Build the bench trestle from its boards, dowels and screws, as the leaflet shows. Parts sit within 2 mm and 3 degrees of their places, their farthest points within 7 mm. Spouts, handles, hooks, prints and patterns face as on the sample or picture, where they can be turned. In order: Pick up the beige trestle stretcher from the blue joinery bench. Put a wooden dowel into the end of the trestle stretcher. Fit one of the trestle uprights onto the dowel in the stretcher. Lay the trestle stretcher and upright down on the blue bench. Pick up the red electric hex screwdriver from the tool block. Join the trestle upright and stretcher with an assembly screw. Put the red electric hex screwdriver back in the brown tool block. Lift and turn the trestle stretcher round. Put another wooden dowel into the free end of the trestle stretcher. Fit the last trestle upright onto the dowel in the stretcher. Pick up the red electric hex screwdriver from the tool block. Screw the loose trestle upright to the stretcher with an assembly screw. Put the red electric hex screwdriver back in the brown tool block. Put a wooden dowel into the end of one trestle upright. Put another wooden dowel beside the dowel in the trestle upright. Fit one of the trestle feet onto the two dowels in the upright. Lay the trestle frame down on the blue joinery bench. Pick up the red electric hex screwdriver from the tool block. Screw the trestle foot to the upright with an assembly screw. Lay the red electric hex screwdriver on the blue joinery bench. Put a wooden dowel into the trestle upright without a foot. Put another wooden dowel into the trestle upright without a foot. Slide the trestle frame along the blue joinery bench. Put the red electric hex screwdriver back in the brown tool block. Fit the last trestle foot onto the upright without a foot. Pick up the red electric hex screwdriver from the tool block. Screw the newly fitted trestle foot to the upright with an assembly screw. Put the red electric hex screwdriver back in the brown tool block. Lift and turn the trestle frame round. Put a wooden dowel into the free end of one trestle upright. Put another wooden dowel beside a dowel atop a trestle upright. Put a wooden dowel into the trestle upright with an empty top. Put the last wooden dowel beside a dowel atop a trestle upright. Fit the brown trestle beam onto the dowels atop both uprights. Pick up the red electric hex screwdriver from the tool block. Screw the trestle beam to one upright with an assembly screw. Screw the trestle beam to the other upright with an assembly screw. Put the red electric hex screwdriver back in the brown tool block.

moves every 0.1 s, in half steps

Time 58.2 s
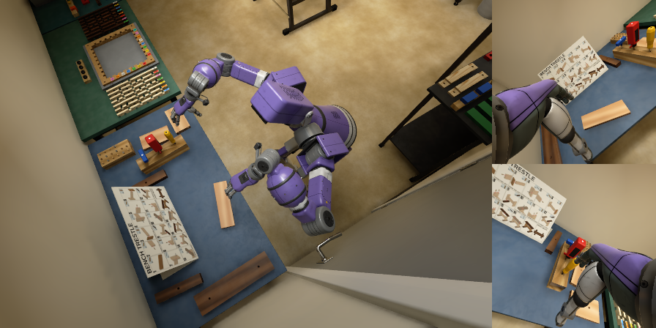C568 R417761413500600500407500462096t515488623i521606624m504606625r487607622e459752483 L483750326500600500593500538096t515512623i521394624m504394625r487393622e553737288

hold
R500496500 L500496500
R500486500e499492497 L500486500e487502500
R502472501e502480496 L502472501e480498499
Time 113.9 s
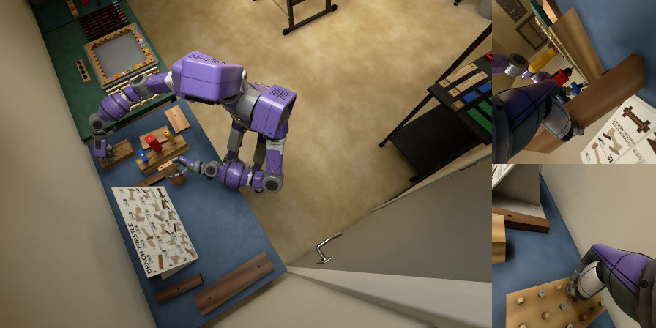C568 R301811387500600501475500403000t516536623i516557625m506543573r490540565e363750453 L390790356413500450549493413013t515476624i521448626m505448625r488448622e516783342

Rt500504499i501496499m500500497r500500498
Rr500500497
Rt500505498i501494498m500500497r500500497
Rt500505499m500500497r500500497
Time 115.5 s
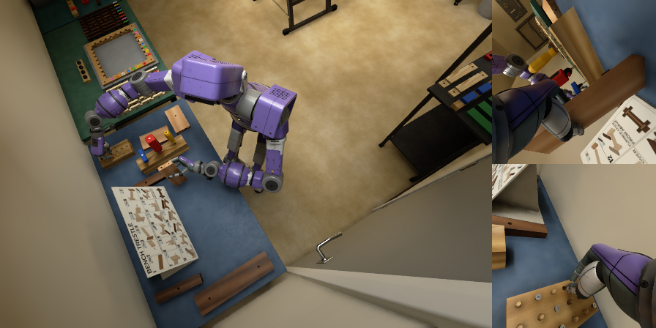C568 R301803387500600501475501403000t515537624i516556624m507545564r490542557e362747455 L390790356413500450549493413013t515476624i521448626m505448625r488448622e516783342

R526450489500488500500
R554450479500476500500t501506498i500496499
R574452471500470500500e498464526
R582454469499466497500
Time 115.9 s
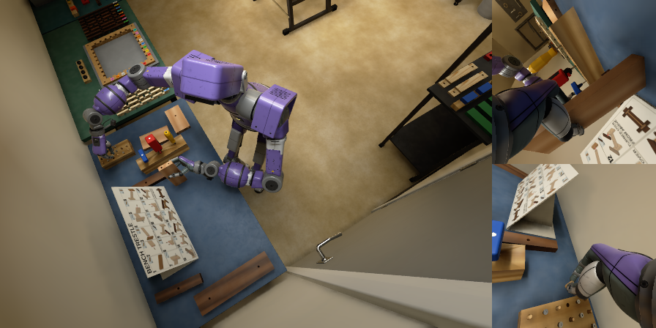C568 R313792382499600501492500400000t515538624i516557625m507545564r490542557e362741460 L390790356413500450549493413013t515476624i521448626m505448625r488448622e516783342

R586452466499464497500
R585456468501464498500
R585454468500462500500i501494498
R585452468498462499500
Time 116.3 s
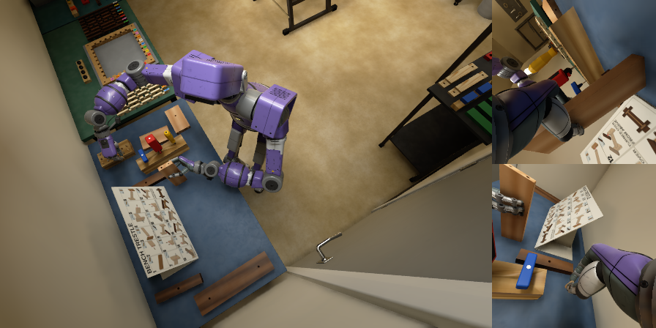C568 R332782375499600500520501402000t515538624i516557625m507545564r490542557e361737461 L390790356413499450549493413013t515476624i521448626m505448625r488448622e516783342

R583452467499464497500
R584454465501464498500
R584454465501464498500
R583454467501464498500
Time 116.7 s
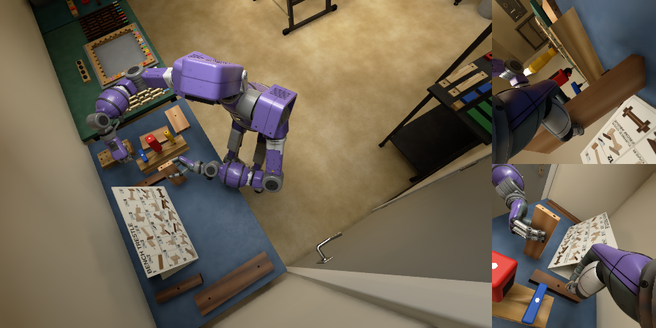C568 R348773369499600501542501409000t515538624i516557625m507545564r490542557e360739456 L390790356413499450549493413013t515476624i521448626m505448625r488448622e516783342

R585454468499464497500
R588454467499464497500
R586454466500464500500
R584454465500464500500
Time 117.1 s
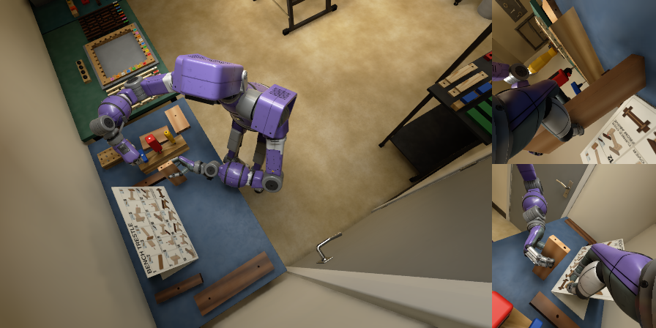C568 R369762361499600500567501426000t515538624i516557625m507545564r490542557e359743444 L390790356413499450549493413013t515476624i521448626m505448625r488448622e516783342

R586454466501464498500
R585454468501464498500
R580458468501466498500
R569470473500470500500
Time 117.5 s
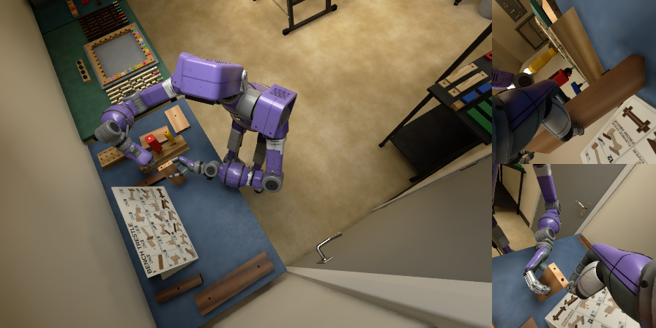C568 R386753354499600501584501446000t515538624i516557625m507545564r490542557e359745426 L390790356413499450549493413013t515476624i521448626m505448625r488448622e516783342

R542500484498482499500
R514526494499494497500
R500524500
hold
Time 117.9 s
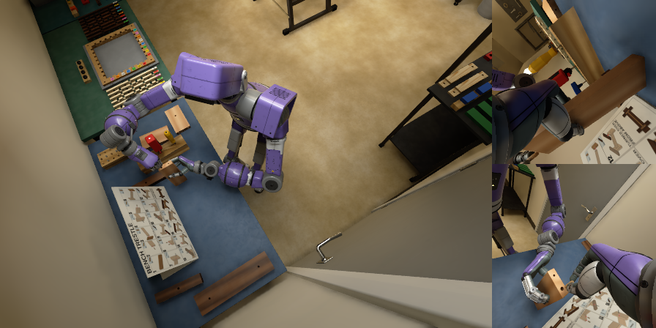C568 R390756353500600500587500450000t515538624i516557625m507545564r490542557e361747422 L390790356413500450549493413013t515476624i521448626m505448625r488448622e516783342

R500502500500500500500
hold
hold
R498500499
R498506499
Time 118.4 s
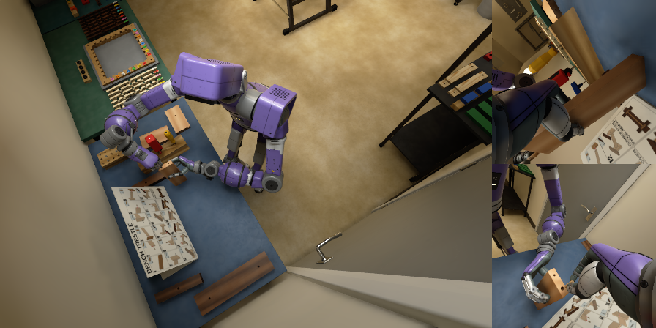C568 R390756353500600500587500450000t515538624i516557625m507545564r490542557e361747423 L390790356413500450549493413013t515476624i521448626m505448625r488448622e516783342

R500516500
R501522503
R501520503t502504499
R500516500
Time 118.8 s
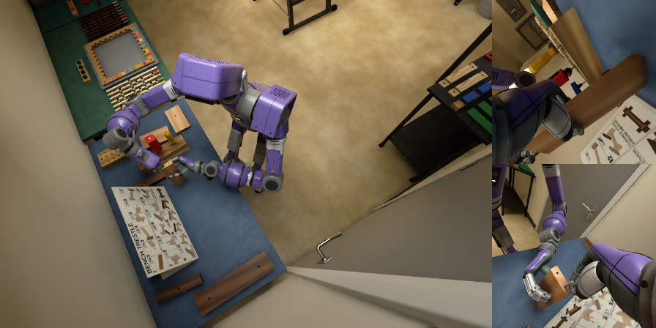C568 R390760353500600500587500450000t516537624i516556625m507545564r490542557e361748424 L390790356413500450549493413013t515476624i521448626m505448625r488448622e516783342

R498514499
R500512500
R500508500
Rt500506499
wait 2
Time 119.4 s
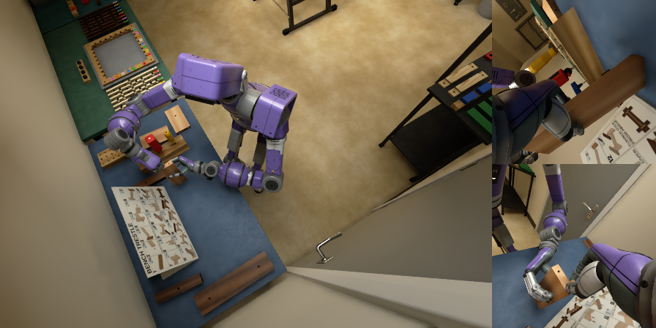C568 R390761353500600500587500450000t517537624i516556625m507545564r490542557e361749425 L391790356413500450549493413013t516476624i521448626m505448625r488448622e516783342

Rt500503499i500498499
Rt500500499i500499500
Rt500499500i500501500
Rt500498500i500502500
Rt500498500i500503500
Rt500498500
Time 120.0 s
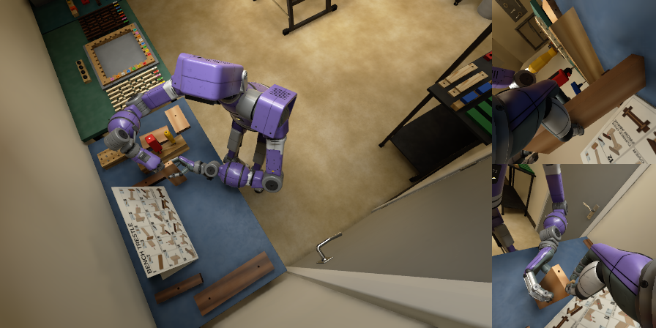C568 R390762353500600500587500450001t517535624i516557625m507545564r490542557e361749425 L390790356413500450549493413013t516476624i521448626m505448625r488448622e516783342

hold
Rt499498500i499502500m500498503r500499504
Rm500500504r500499505
Ri499502501m500501505r500499506
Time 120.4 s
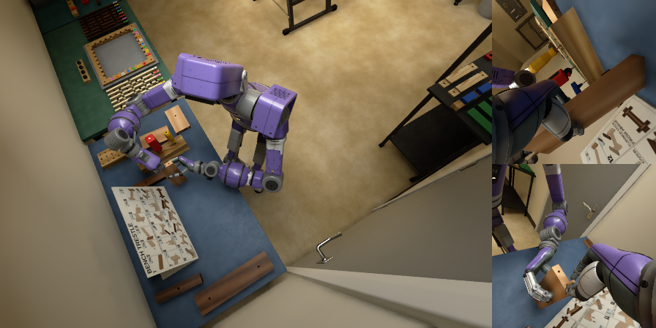C568 R390762353500600500587500450005t516532624i516561625m507544567r490541561e361749425 L390790356413500450549493413013t516476624i521448626m505448625r488448622e516783342

R501492498t499499500i500502501m500500504r500499505
R504476497m500500502
R509472496m500500502r500500502
R515484492m500500502r500500501
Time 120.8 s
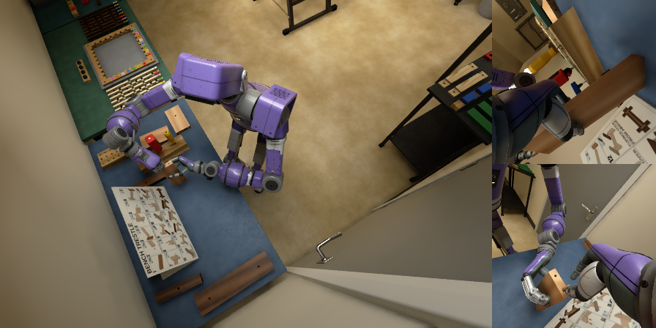C568 R392757352500600500587500450007t515532624i516562626m507544571r490540565e361748423 L390790356413500450549493413013t516476624i521448626m505448625r488448622e516783342

R515500492
R509510496m500500502
R503518499
R500524500m500500502
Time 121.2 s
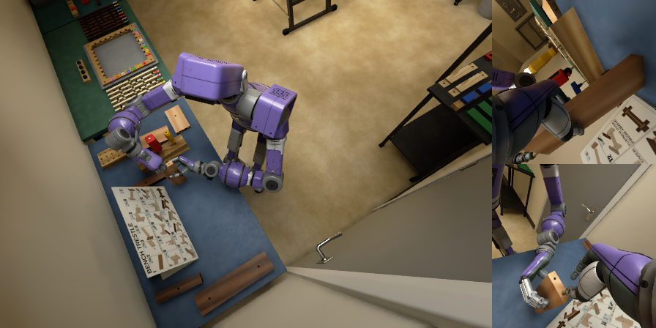C568 R393759352500600500587500450007t514531624i516562626m507544573r490540566e361748422 L391790356413500450550493413013t516476624i521448626m505448625r488449622e516783342

R498526499
R498530499e500506513
R500534500t502500501
R500536500
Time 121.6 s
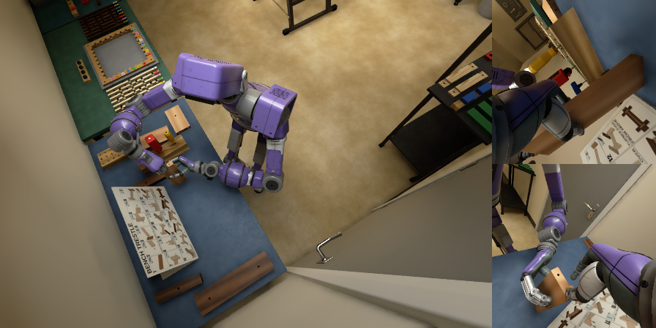C568 R393763352499600501587501450012t514526625i516562626m507544574r490540566e361749423 L391790356413500450550493413013t516476624i521448626m505448625r488449622e517783343

R500522500
Rt502507499
hold
Rt503508499
Rt503509499
R501506498t503509498
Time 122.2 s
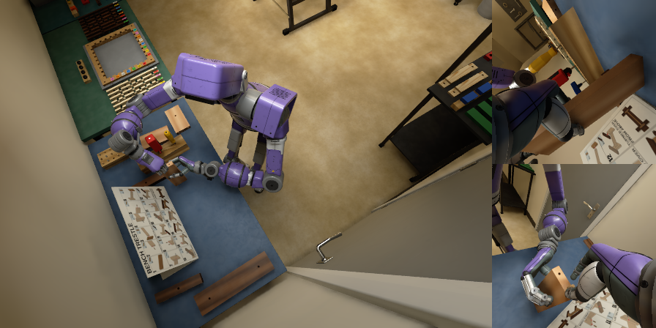C568 R393763352499600500587501450010t514528625i516562626m507544574r490540566e362750424 L391790355413500450550493413013t516476624i521448626m505448625r488449622e517783342

R503494499t503510498
R503476499t503510498
R503460499
R501458498t501510497
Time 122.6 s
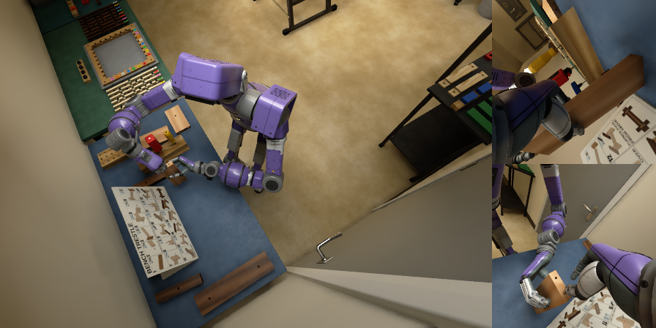C568 R394758352500600500587500450003t517536624i516562626m507544574r490540566e361748422 L391790356413500450549493413013t516476624i521448626m505448625r488449622e516783342

R498468499t500504499
R498478499t498496501
R500490500t498494502
Rt498494501
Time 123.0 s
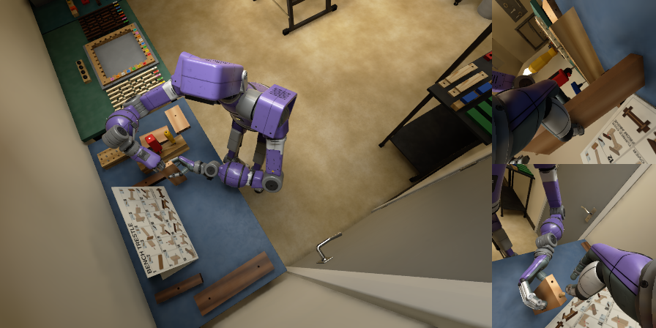C568 R393754352500600500587500450005t516533624i516562626m507544574r490540566e361746420 L390790356413500450549493413013t516476624i521448626m505448625r488449622e516783342

Rt499497500
hold
R498508499
R498518499
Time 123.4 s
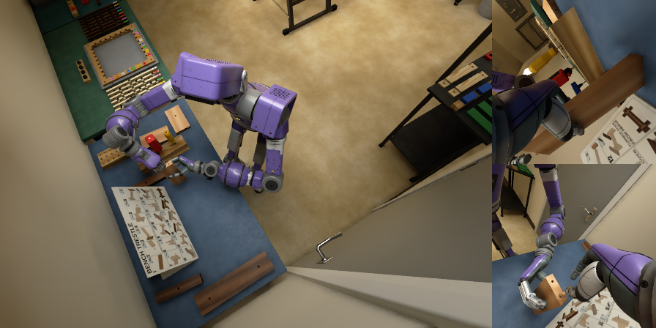C568 R393755351500600500587500450007t515531624i516562626m507544574r490540566e361746421 L390790356413500451549493413013t516476624i521448626m505448625r488449622e516783342

R501524498
R501522498
R500520500
R498518499
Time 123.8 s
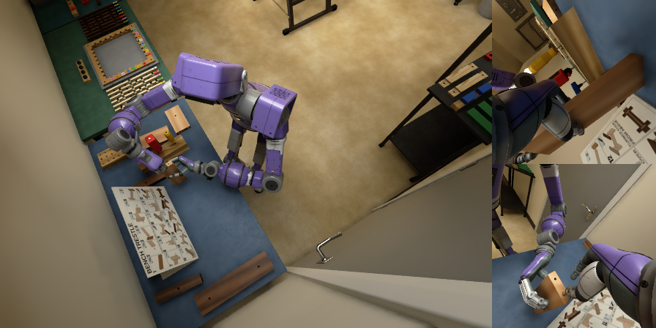C568 R393759351500600500587500450007t515532624i516562626m507544574r490540566e361748422 L390790356413500451549493413013t516476624i521448626m505448625r488449622e516783342

R498520499
R498524499
R498530499t499498501
R498538499t499496502
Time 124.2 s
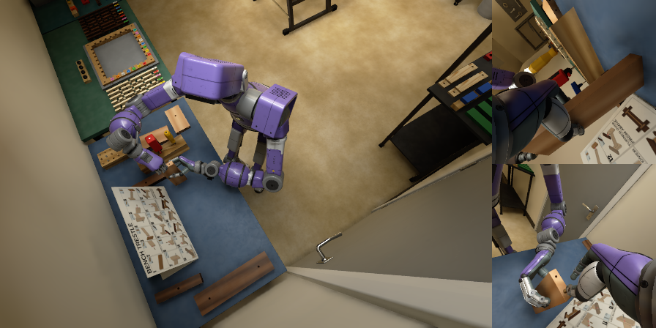C568 R393760351499600500587500450004t516535623i516562626m507544574r490540566e361749423 L391790356413500450550493413013t516476624i521448626m505448625r488449622e516783343

R498538499
Rt499494503
Rt499492503
hold
Rt499490503
R499524497t498489503
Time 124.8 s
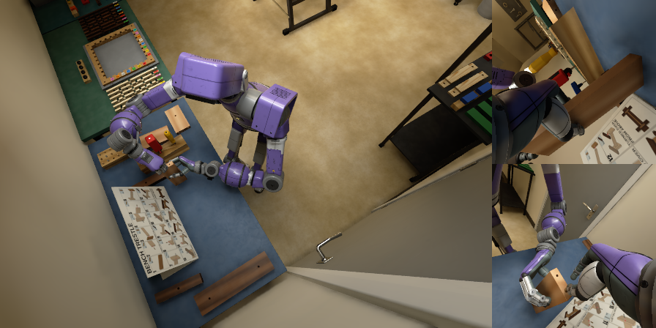C568 R393761351499600499587501450002t515536623i516562626m507544574r490540566e361749423 L391790356413499450550493414013t516476624i521448626m505448625r488449621e517783343

R499512497t498488503
R498496499t498489503
R498478499
R498466499t499494501
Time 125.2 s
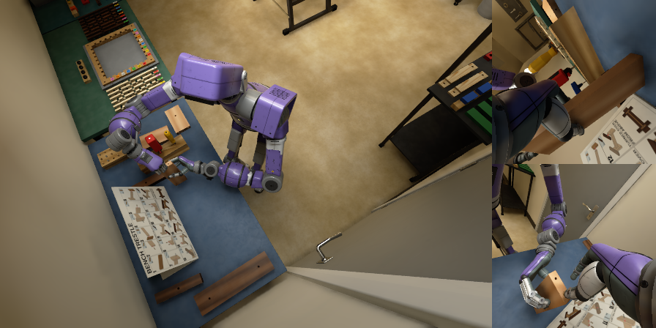C568 R393759351499600501587501450013t514525626i516562626m507544574r490540566e361748422 L390790356413500450549493413013t516476624i521448626m505448625r488449622e516783342

R500466500t501504499
R500478500t501507498
hold
hold
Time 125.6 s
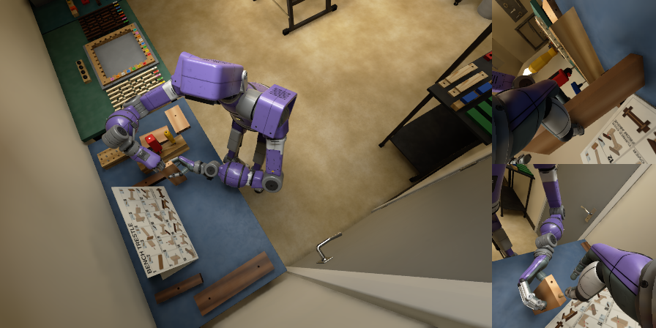C568 R393754351500600500587500450009t515529625i516562626m507544574r490540566e361746420 L390790356413500450549493413013t516476624i521448626m505448625r488449622e516783342

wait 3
Rt500499500i500502500m499500501
Rt500490502i500513502m499500511r500499505
Rt500475502i499527502m498514535r499501525 Lm499511494r501506498
Rt500464499i502534499m498536546r498527550
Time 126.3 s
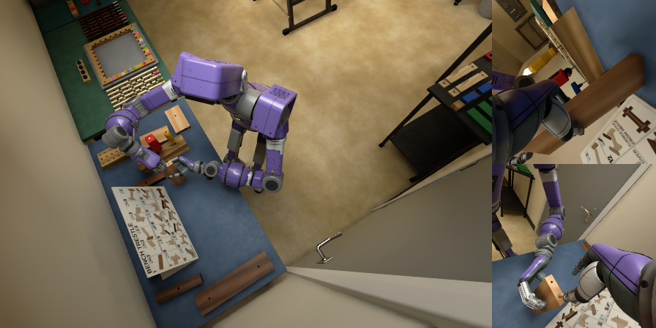C568 R393754351500600500587500450035t515515627i515582628m505549599r490538582e361746420 L390790356413500450549493413013t516476624i521448626m504448625r488449622e516783342

Rt500467496i503529496m498557537r497554550 Lm500510495
Rt500479496i502518496m500542517r498563528 Lm501507497
Ri504509498m500526502r500538506
Rm500513499r500519498
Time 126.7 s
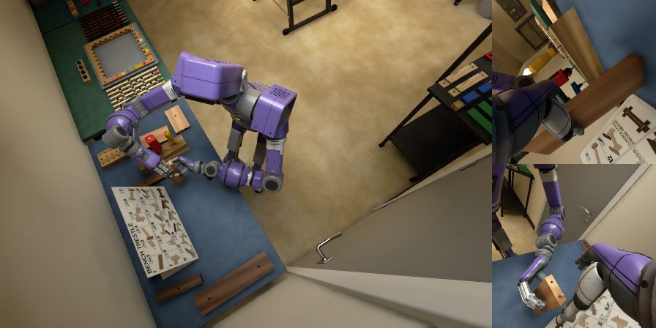C568 R393754351500600500587500450096t515488623i519606624m504600625r488600622e361746420 L390790356413500450549493413013t516476624i521448626m503448626r488449622e516783342

Rr500508499
Rm500504500
Rr500502500
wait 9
Lt505450475m502508496r501507497
hold
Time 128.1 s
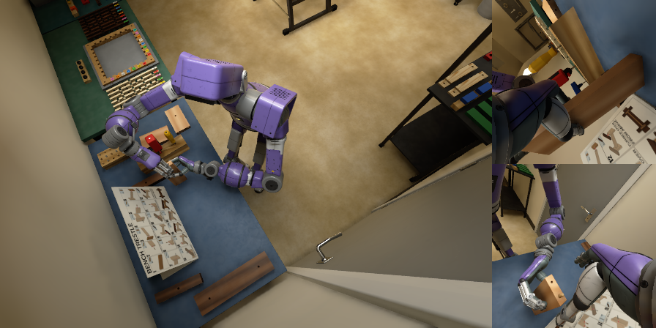C568 R393754351500600500587500450096t515488623i521606624m504606625r487607622e361746420 L390790356413500451549493413013t516476624i521448626m503448626r488449622e516783342

hold
Lm501509495
R503498506
R510494524500498500500
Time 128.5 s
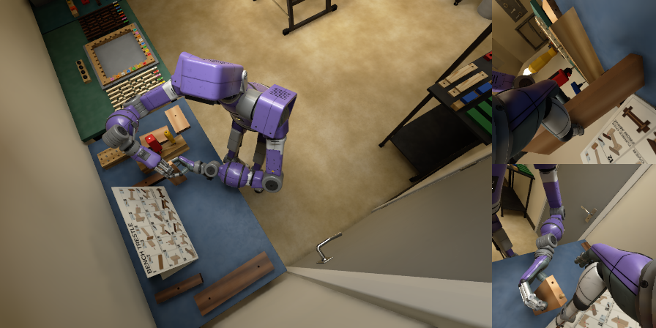C568 R394754352500600500587500450096t515488623i521606624m504606625r487607622e361746420 L390790356413500451549493413013t515476624i521448626m503448625r488449622e516783342

R519488544
R529482565500498500500
R534480581502494501500
R534480590503492499500
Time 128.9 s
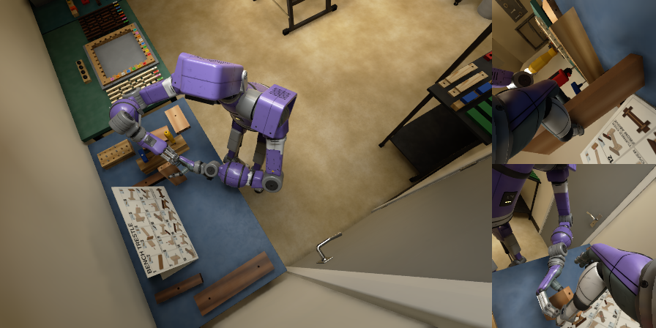C568 R400750367499600500589501453096t515488623i521606624m504606625r487607622e359744430 L390790356413500451549493413013t515476624i521448626m503448625r488449622e516783342

R528482596503490499500
R516490602505486498500
R504506599507482499500
R491532590512474499500
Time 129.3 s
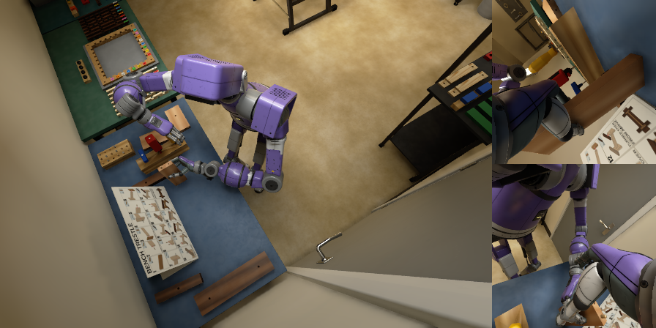C568 R403749388499600503593502464096t515488623i521606624m504606625r488607622e358739449 L390790356413500451549493413013t515476624i521448626m503448625r488449622e516783342

R481556578513470500500e515460592
R476574567514468499500
R474580561513466500500
R475584559513466500500
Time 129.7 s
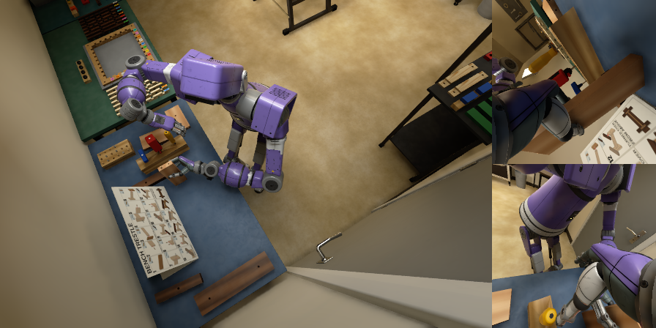C568 R398765403497599512599505488096t515488623i521606624m504606625r488607622e362733465 L390790356413500451549493413013t515476624i521448626m503448625r488449622e516783342

R477582560513468500500
R474580566513468500500e522526532
R472576569513468500500e518498534
R471572571513468500500e516490534
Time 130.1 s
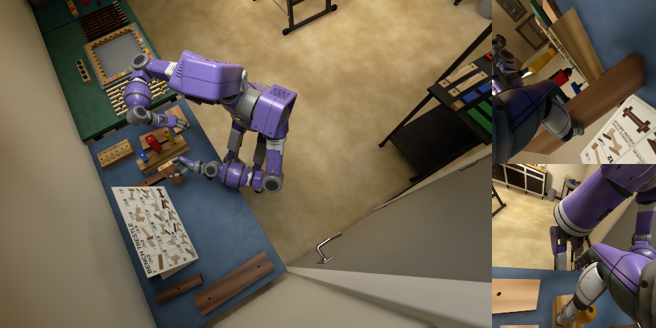C568 R393782417494598520599504512096t515488623i521606624m504606625r488607622e366738472 L390790356413500451549493413013t515476624i521448626m503448625r488449622e516783342

R470570573512468502500e517494532
R471568575511470501500e517488532
R473564576511470501500e515484531
R476564580511470501500e516484529
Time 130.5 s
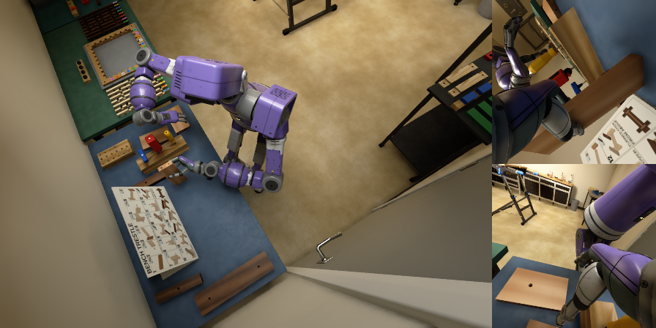C568 R386796433488596525594503534096t515488623i521606624m504606625r488607622e370736479 L390790356413500451549493413013t515476624i521448626m503448625r488449622e516783342

R478564579511472501500e513482523
R481560574511474501500e512488520
R487554559508480502500e509494514
R495546536504488500500e499494502
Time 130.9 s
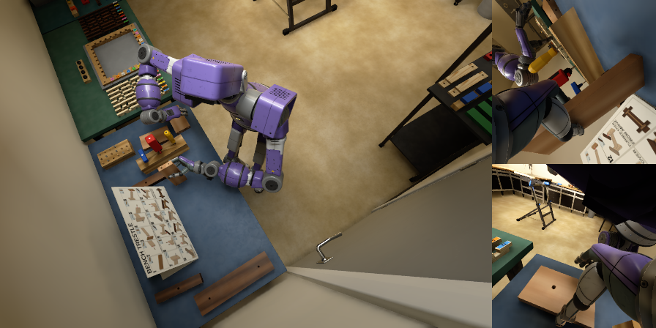C568 R383808448483594529587500549096t515488623i521606624m504606625r488607622e373733483 L390790356413500451549493413013t515476624i521448626m503448625r488449622e516783342

R498534517e493496492
R500516504502498501500e496500495
R500504500e500502500
hold
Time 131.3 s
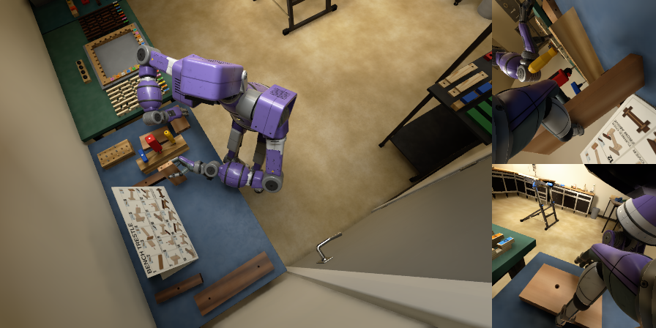C568 R383811449482594530586500551096t515488623i521606624m504606625r488607622e372733482 L390790356413500450549493413013t515476624i521448626m503448625r488449622e516783342

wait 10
Lt504450475i496535479m501510495
hold
hold
hold
hold
hold
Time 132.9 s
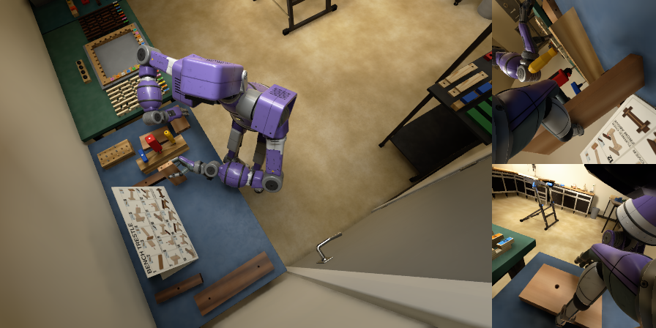C568 R383811449482594530586500551096t515488623i521606624m504606625r488607622e372733482 L390790356413500451549493413013t515476624i521448626m503448625r488449622e516783342

R496518500
R494532499500502500500
R494536499
R498534499499500497500
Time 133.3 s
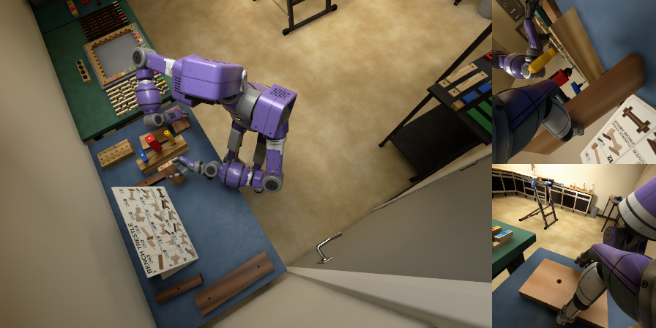C568 R382816449483594530587500550096t515488623i521606624m504606625r488607622e368731478 L390790356413500450549493413013t515476624i521448626m503448625r488449622e516783342

R500532500
R498526499e460454431
R498514499e477472454
R501506498500500500500e495492484
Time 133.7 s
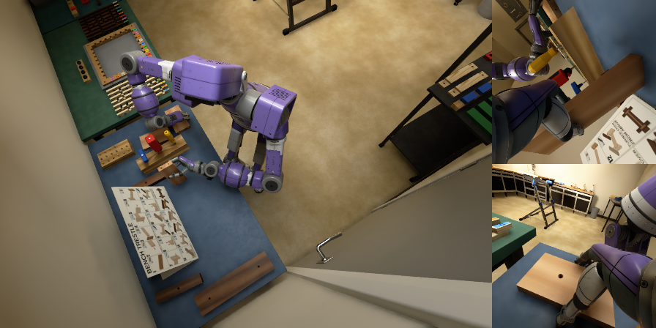C568 R382822449483594530586499550096t515488623i521606624m504606625r488607622e361723466 L390790356413500450549493413013t515476624i521448626m503448625r488449622e516783342

hold
Rt500509502i500497501m500497500r500497500
Rt500511501i500495501m500494500r500495500
Rt500510501
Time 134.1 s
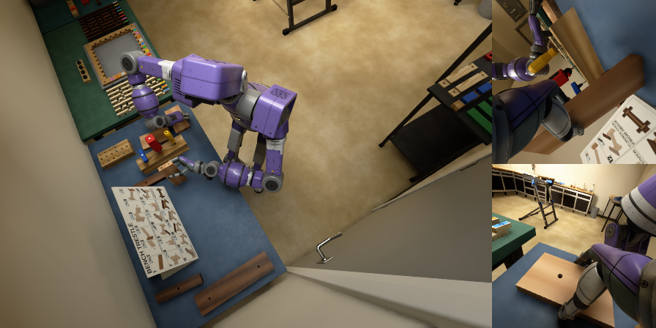C568 R382822449483594530586499550091t515496624i521602625m504602625r488604621e361724466 L390790356413500451549493413013t515476624i521448626m503448625r488449622e516783342

Rt500504500i500494500m500494500r500495500
Rt500499500i500494500m500494500r500495500
Rt500504501i500499501m500499501r500493500
Rt501519502i500494502m500498501r499494500
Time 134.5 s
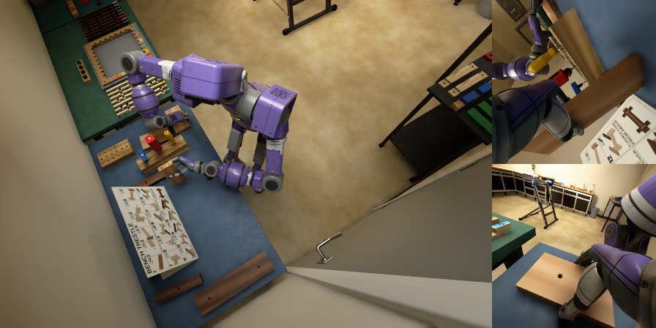C568 R382822449483594530586499550088t515496624i521600626m504599625r488599621e361724466 L390790356413500451549493413013t515476624i521448626m503448625r488449622e516783342

Rt501534499i500487502m500495500r499496500
Rt502541497i499479502m500489500r500495501
Ri499479502m500488500r500494501
Rt501537496i500478502r500493501
Rt500537496
Rm501488500
hold
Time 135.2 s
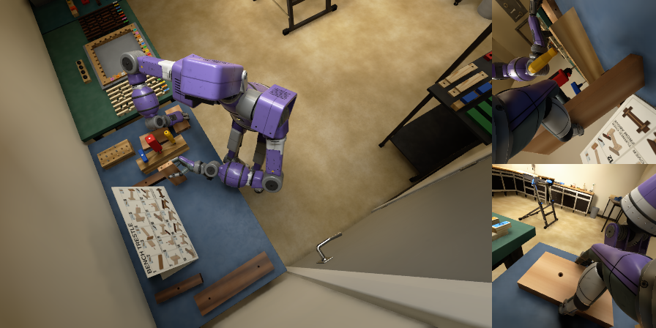C568 R382822449484594530586499550084t516500625i521599625m504599625r488599621e361724466 L390790356413500451549493413013t515476624i521448626m503448625r488449622e516783342

hold
R500480500 Lm502511494
R501460498500502500500e556558595
R512440499500508500500e562554587
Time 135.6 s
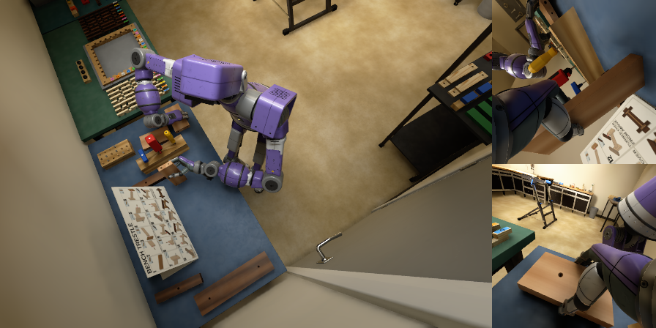C568 R382816449484594529587499549084t515500624i521599625m504599625r488599621e367730477 L390790356413500451549493413013t515476624i521448626m503448625r488449622e516783342

R519426503502514501500e555530568
R529414497502524501500e550518556
R536406492502532501500e540504544
R534404484502534501500t499538496r501493501e528502528
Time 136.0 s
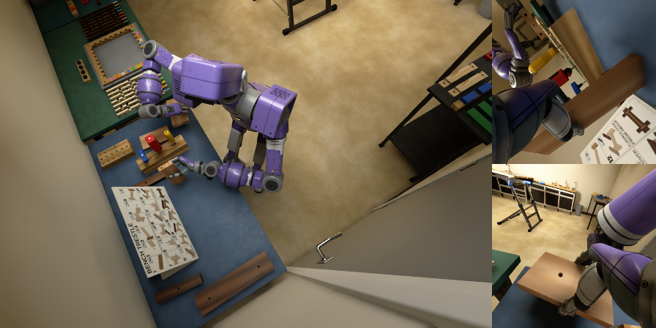C568 R389798448489594532595500532084t515500624i521599625m504599625r488599621e378735489 L390790356413500451549493413013t515476624i521448626m503448625r488449622e516783342

R527404474502536501500e511492513
R521404461503536499500e494486499
R516406452501536498500e483488484
R510412439501536498500e471488473
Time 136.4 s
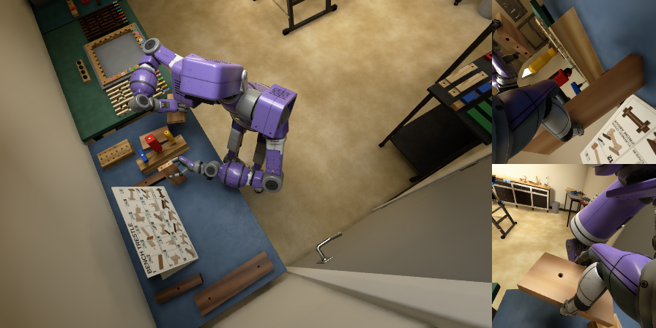C568 R393777439498594534600500506084t514500624i521599625m504599625r488599621e379733490 L390790356413500451549493413013t515476624i521448626m503448625r488449622e516783342

R507420431501538498500e463484462
R504430420501536498500e456474451
R500440414501534498500e454466451 Lt503451476
R498450406500534500500
